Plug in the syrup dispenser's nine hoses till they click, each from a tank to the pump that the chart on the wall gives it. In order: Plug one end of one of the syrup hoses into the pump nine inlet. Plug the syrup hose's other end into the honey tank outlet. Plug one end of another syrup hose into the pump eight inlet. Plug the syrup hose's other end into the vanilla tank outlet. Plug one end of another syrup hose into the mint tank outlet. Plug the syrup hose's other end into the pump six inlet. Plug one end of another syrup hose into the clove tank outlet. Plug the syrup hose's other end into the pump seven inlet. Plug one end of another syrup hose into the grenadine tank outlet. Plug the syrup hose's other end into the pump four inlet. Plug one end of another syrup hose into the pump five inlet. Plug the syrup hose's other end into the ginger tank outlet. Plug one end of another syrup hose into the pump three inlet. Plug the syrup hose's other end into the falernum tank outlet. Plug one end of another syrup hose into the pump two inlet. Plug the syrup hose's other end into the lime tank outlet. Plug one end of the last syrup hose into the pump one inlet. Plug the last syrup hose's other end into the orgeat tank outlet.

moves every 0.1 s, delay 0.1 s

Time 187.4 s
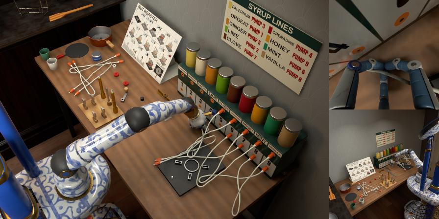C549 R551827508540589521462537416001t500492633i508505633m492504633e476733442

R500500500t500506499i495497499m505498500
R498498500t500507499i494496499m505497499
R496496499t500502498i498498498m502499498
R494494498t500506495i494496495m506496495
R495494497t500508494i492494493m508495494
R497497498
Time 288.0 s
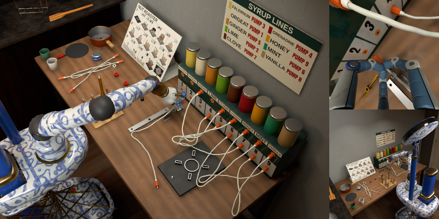C549 R523808529556580522442557442001t500492629i509501634m491502634e444730453

R519509497498500497500t500508495i478491481m521491482e509514505
R516507496498500497500i479492483m520492483
R512506495498500498500i478491481m521491482
R510506494498500498500t500506497i481493485m518493486
R510505493498500498500
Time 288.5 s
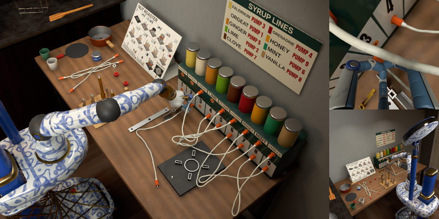C549 R532813528559579519444556439001t500492629i509501634m491502634e448736456

R510504492498500498500
R508504493
R504503496499500499500
R502501498
hold
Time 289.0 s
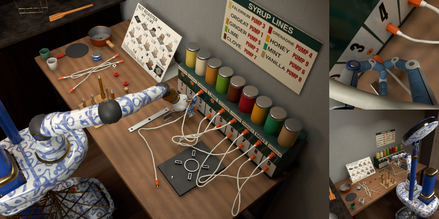C549 R537816524561578516445556438001t500492629i509502635m491502634e449739456

hold
R503498502500499500500
R506496504
R507497505500499500500
R507498506
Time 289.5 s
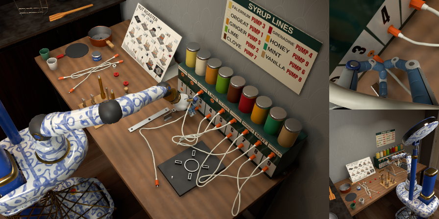C549 R538815525561578517446556437001t500492629i509502635m491502634e449739457

R507499506
R508500507t500507496i479491483m520491484
R509501508t500508495i478490481m522490481
R510501509t500509493i476488478m523488478
hold
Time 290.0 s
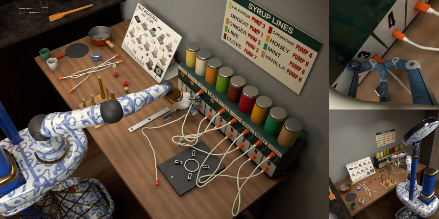C549 R541814527561577517446556437001t500494629i509503635m491504635e450742460

hold
R501500502
R497500498t500508494
R497500497
hold
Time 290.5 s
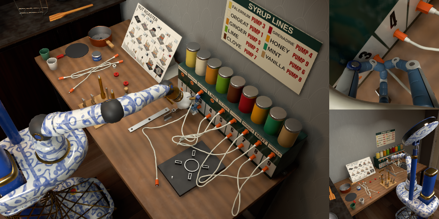C549 R541815527561577517447556437001t500493630i509502635m491503635e450741459

Rt500508494i477490480m522490481
Rt500510493i476489477m524489478
Ri476489478m523489479
Rt500505496i482493484m517493485
R498500499t500496500i496501493m504501493
Rt500490502i506506497m494506497
Rt500490503i507508498m493508498
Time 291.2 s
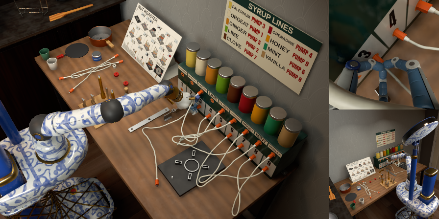C549 R541815527561577517446556437003t500491630i509502633m491502633e450741459

R499499498i507508500m492508500
Ri504504501m496503501
Ri501501500
Ri500499500
R499500499m501499500
hold
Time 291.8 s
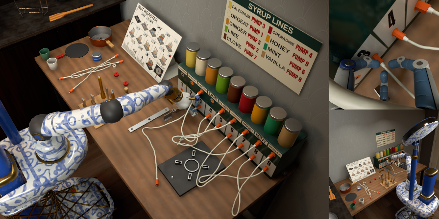C549 R540815526561578517446556437021t500482633i516509632m484510633e450741459

R499500499
R498499499
R494493498
R491486499
R487483501502500501500
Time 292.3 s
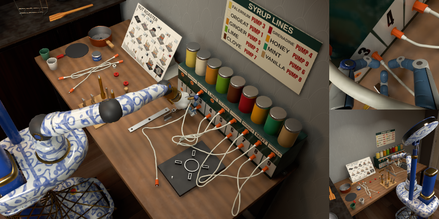C549 R538812526561577517446556437020t500482633i516509632m485509632e449739458

R482483504503500503500
R476483507505501505500e492488489
R472484507507503506500
R475488498506507507500
R480493487505513509500
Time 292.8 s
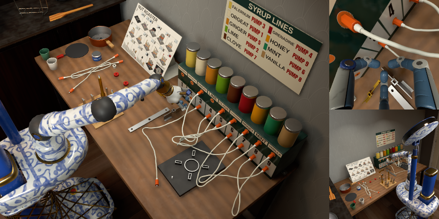C549 R526804528556580522441557444020t500482633i516509632m485509632e444731453

R484497476505520511500
R485499468504525512500
R485499462503527511500
R484500458502528511500
R483501455502529510500
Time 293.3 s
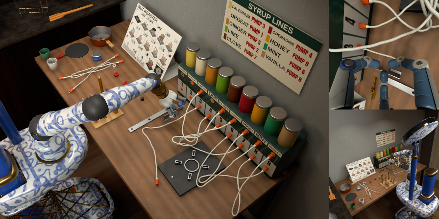C549 R517803511546588507414547480020t500482633i516509632m485509632e438724448

R484502454501529508500
R484503452500529507500e489491491
R484504451499530506500e490492491
R484504451498530504500e490491494
R484505452497530503500e490492496
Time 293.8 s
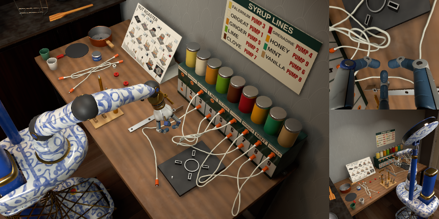C549 R508804485533593486412536530020t500482633i516509632m485509632e431717443

R484507451496530502500e492494497
R485508451495530500500e494495498
R486508452495530499500
R487509453494529498500
R488511455493529497500
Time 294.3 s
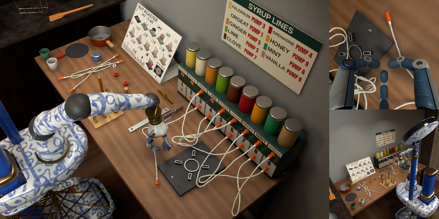C549 R499809458519592465441539571020t500482633i516509632m485509632e427713441

R490511459492528495500
R492511462491528494500
R494510469491526493500
R496510477492521494500e511510502
R497508485494514496500
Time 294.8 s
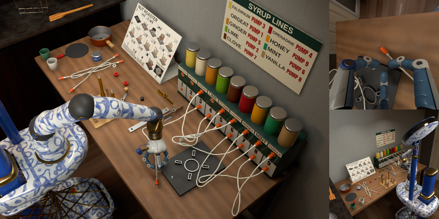C549 R494815437505584446487554583020t500482633i516509632m485509632e429715442

R499505492497507498500
hold
hold
R498506496504497495500
R496513493509496490500
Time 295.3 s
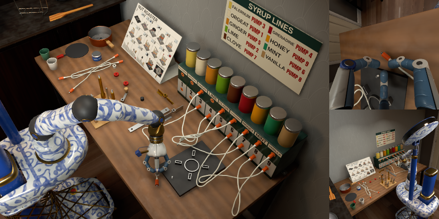C549 R494817434503582443497557582020t500482633i516509632m485509632e432718442

R495514493509497492500
R497514496505498496500
R498513498501499499500
R497510499498501502500
R495506500494503506500
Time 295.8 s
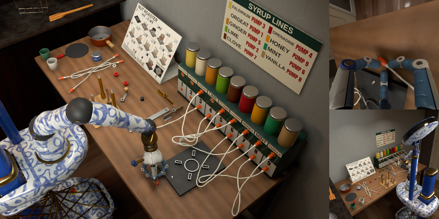C549 R492824431513586451498549587020t500482633i516509632m485509632e428716438

R493504501492505509500
R494506501493503507500m499502501
R495508500496501504500m499504502
R497507500t500505500i496498500m503502502
Rm504503502
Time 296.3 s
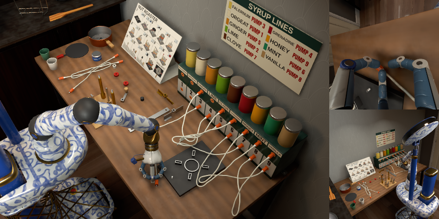C549 R489826431503582443498557582018t500482633i516509632m486503630e433720441

Rt500505500i496498500m504503502
Rt500505500i496498500m504502502
Rt500505500i496498500m504502502
Rt500505500i496498500m503502502
Rt500505500i496498500m504501502
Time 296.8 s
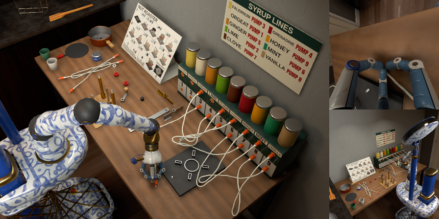C549 R489827431503582443498557582003t500490633i510506633m493501631e433720441

Rt500506499i496498500
R500501499i496497500
R500498499t500504497i498498498m503500499
R500495499t500506495i495497495m506498496
R500492499i494497495e497498497
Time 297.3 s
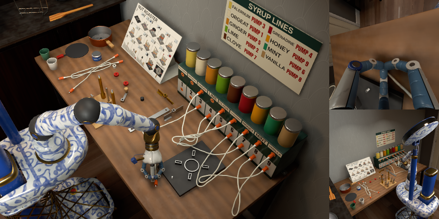C549 R489826431502582443497557582000t500492634i507504633m494503633e433720441

R500490500t500506496m506497496
R500489500
R500492500
hold
Rt500504498i496498498m504498498
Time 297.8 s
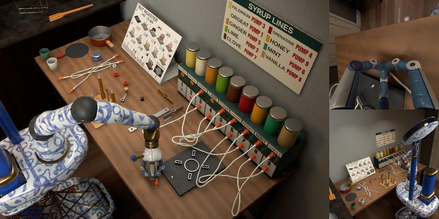C549 R489822431502582443497557582000t500493634i507504633m494503633e431718441

Rt500503498m504499498
Rt500503497
R500499500t500502497i497498498m503500498
Rt500496498i502501499m497503499
R500499500t500490499i507503499m492506499
Rt500489500i509505500m491507500
Rt500493500i507504500m493504501
hold
